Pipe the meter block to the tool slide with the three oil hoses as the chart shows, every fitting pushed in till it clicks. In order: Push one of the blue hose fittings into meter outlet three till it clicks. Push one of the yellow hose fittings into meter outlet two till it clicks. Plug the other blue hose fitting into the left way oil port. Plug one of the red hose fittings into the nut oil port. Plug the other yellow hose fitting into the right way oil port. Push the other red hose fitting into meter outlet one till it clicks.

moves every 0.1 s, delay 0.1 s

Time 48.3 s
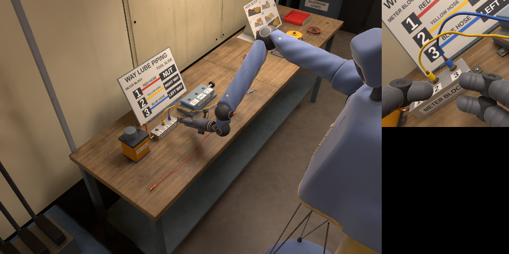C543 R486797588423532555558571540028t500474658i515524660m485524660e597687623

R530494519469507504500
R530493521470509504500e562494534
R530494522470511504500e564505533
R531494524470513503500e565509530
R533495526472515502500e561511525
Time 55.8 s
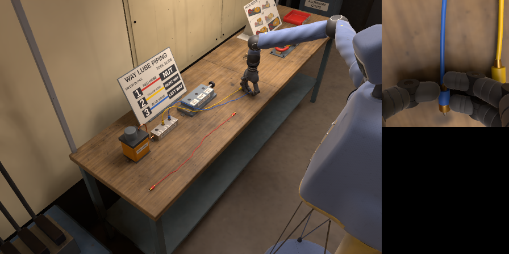C543 R588821676500600500446500584004t500484657i515507660m485514659e685696649

R496475495506502505500t500511495i500489494m500490496
R491470493509503509500
R486470490511503512500t500512494
R481469488511503515500t500513493i500488493m500488495
R477472486510503516500
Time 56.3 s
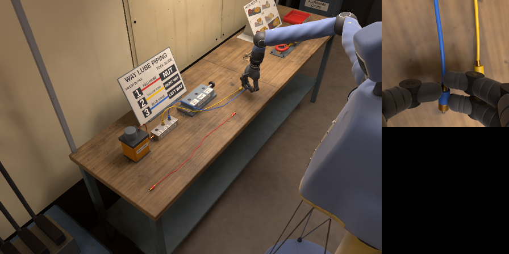C543 R583808673486598515451480585003t500484658i515506661m485514660e699693648

R473474485509502517500t500515491i500486491m500487493
R469476483507501518500t500517490i500485491m500485492
R466477482506501519500t500518489i500484490e517505497
R463479481504500520500m500484491
R461481481502500520500
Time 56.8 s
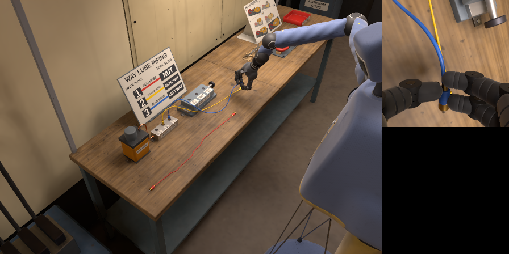C543 R566795665458585530465454581002t500485658i515505661m485513660e707695646

R459481481501500520500
R457485479499499520500e502512500
R456487479497499521500e500514500
R455488480496499521500e496515501
R455490480495499520500
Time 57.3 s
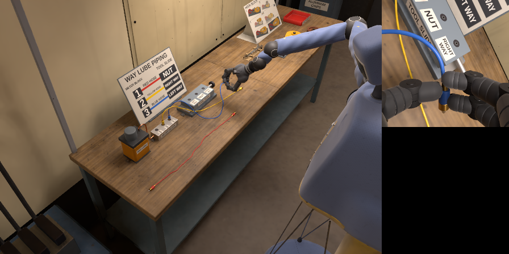C543 R542787656431566530483446582002t500485658i515505661m485513660e705701647

R455492480494500520500
R455495480492500519500
R457496482491501519500e477524501
R458497483491501519500
R460499485491502518500
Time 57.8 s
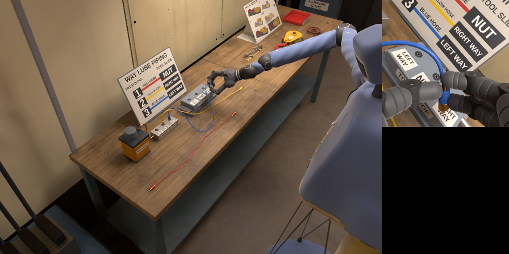C543 R517783647413543524502455589002t500485659i515504660m485513660e693712648

R462502486490502517500
R464504487490503517500e470533496
R468506489489503517500e469535494
R472506491489504517500e472537492
R476508494488504516500e474536491
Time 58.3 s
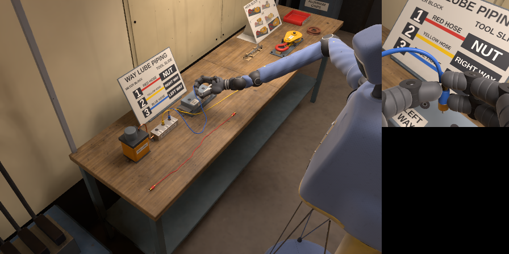C543 R497784641405521522517475595002t500484659i515504660m485513660e678728646

R482508496488505514500
R488508498489505513500
R493506498492504510500
R497503498495503507500
R499501499
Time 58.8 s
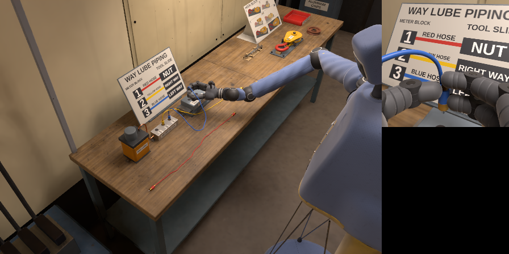C543 R490788640404504527527499596002t500484659i515504660m485513660e670742642

hold
hold
hold
hold
hold
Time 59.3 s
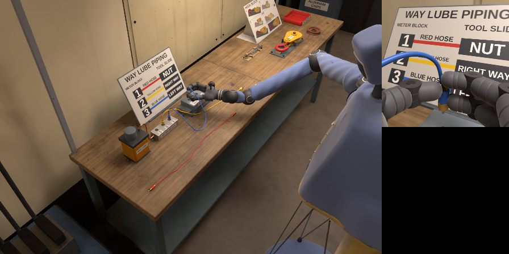C543 R490788640404503528528500596002t500484659i515504660m485513660e670743641

hold
R502502498500500501500
R504505498499500501500
R505508498498500501500
R504509499498500502500e499505498
R503508499
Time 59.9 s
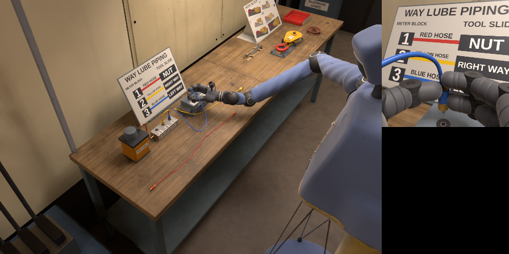C543 R491792640404501528528503596002t500484659i515504660m485513660e670745640

R501504499
R500504498500500500500
R500504498
R501504498
R501503498
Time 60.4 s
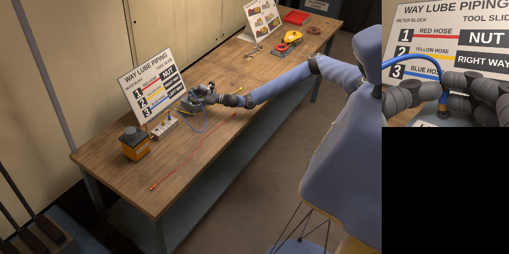C543 R492795640404501528528503596002t500484659i515504660m485513660e670747640

R500503498
hold
hold
R500503499
R500506499
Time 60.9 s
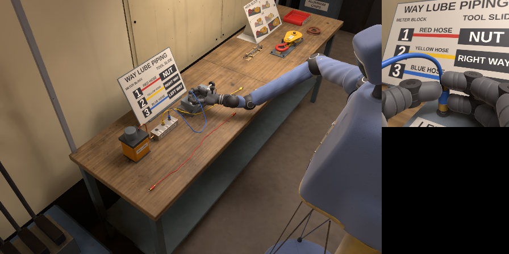C543 R491796641404501528528503596002t500484659i515504660m485513660e669747640

R500508499
R500508499
R501510499
R501511499
R500510499
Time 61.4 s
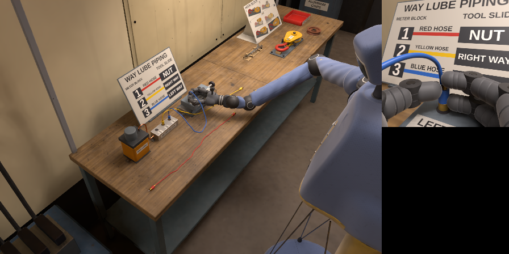C543 R491797641404501528528503596002t500484659i515504660m485513660e669749639

hold
hold
hold
R500505498
R500502498
R500500498
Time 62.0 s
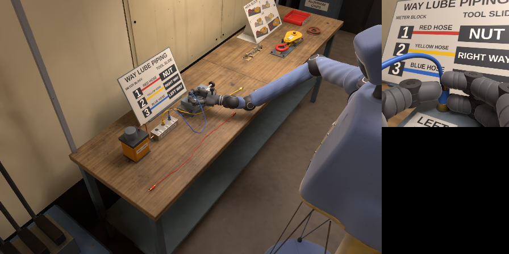C543 R491797641404501528528503596002t500484659i515504660m485513660e669749639

R500497499e499497501
hold
R500497498
hold
hold
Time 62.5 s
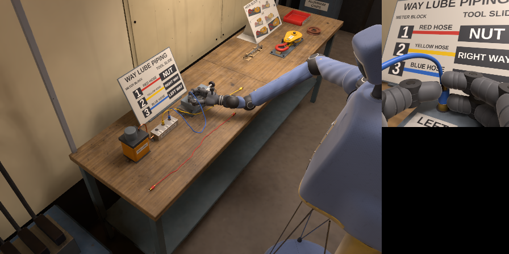C543 R491797641404501528528503596002t500484659i515504660m485513660e669748640

Rt500517489i500488491m500486492
R500498498t500506495i500500496m500496496
Rt500495498i500515499m500507499
R501498499t500490500i500518500m500511500
R502498499t500489501i500517500m500511500
R503499498t500494501i500509501m500506501
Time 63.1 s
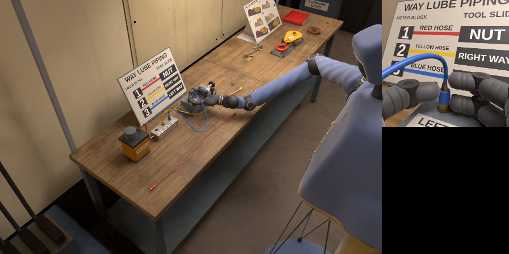C543 R492797640404501528528503596020t500478658i515519660m485521660e669748640

R504498497i500503500
R507498497
R513497495t500501500i500499500
R519496493
R525495492e520495503
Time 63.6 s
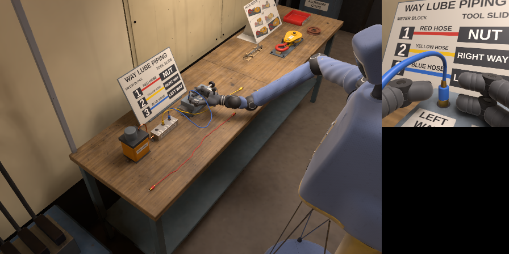C543 R495797639404501528528503596028t500474659i515525660m485525660e673747640

R529495491e523494503
R527494491500499500500e523494502
R523493493500498500500e522491503
R522492494502493498500
R523492494503487495500
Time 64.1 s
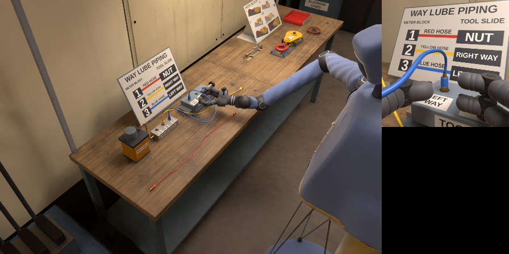C543 R510794635403502526526503597027t500475659i515524660m485525660e687742642

R525491495504481492500
R526492495505476490500
R525493495506474489500e529458506
R524494494507474488500e520460505
R523494494507474488500e514465504
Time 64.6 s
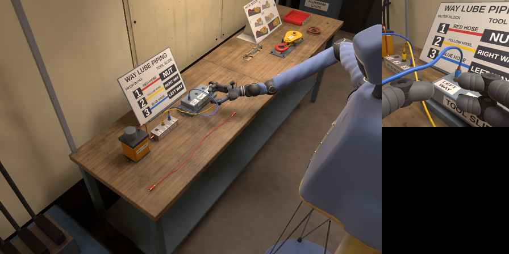C543 R523791631402517490489493599027t500475659i515524660m485525660e704722645

R523495495508474488500e506468504
R523495496509474488500
R522496495510474488500
R520497494511475489500
R518498494512476489500
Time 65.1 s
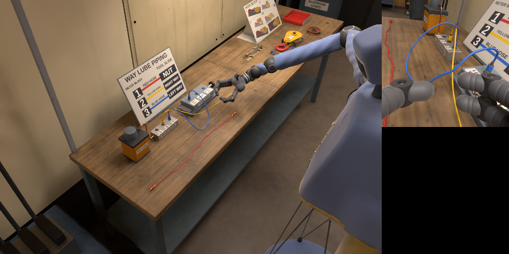C543 R535791628418537456449486585027t500475659i515524660m485525660e705710646

R518499494514476489500e468466507
R516499494515476490500e462463505
R515500493516478490500e459461502
R515503493518479489500
R514504493520481489500
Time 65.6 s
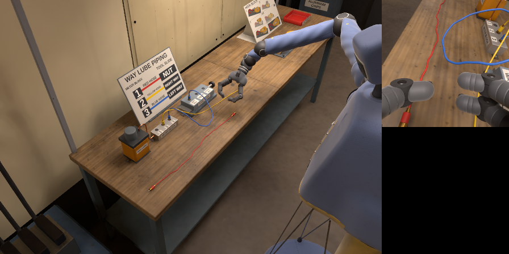C543 R546793624451565441415480549027t500475659i515524660m485525660e687689649

R512505493522484489500
R512507493524490488500e468474497
R511508492525497487500e473480497
R510510493524504487500
R507512493522511487500
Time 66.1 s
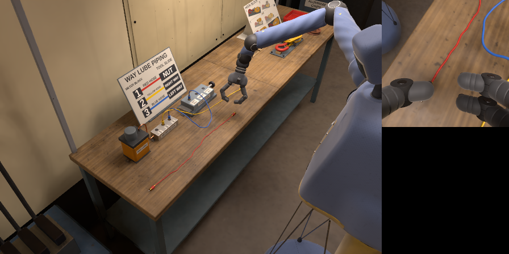C543 R553798622477591466405485526027t500475659i515524660m485525660e673675647

R505514494519517487500
R503514495515520487500
R501513496511521488500e457496493
R500511497508521489500e461504494
R500508497506517492500e473513497
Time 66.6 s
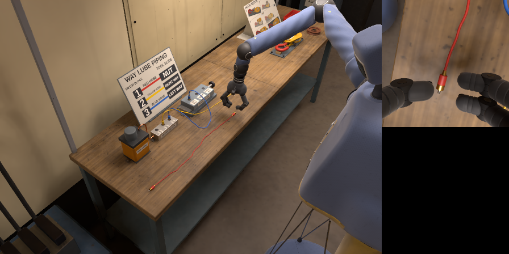C543 R556806621493600496416497554027t500475659i515524660m485525660e654673645

R500505497503511495500e484515499
R500501499502505497500e490508499
hold
hold
R500498498500500500500
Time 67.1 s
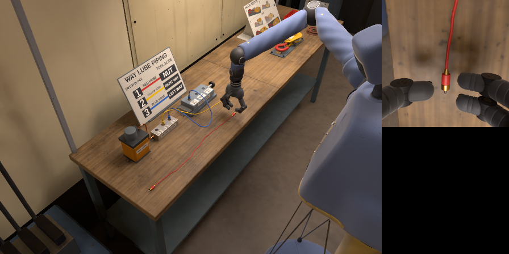C543 R556809621500600500424500565027t500475659i515524660m485525660e650676645

hold
hold
R499507499
R499515499500499500500
R499519499
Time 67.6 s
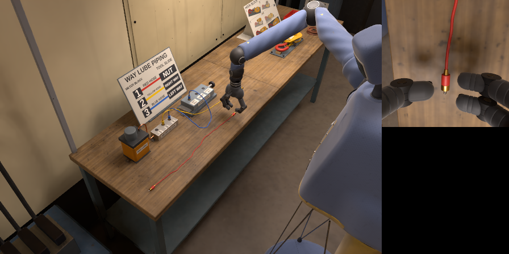C543 R556810620500600500424500565027t500475659i515524660m485525660e650677645

R500518499500499500500
R500515499
R500512498
R500510498
R500509498e497506500
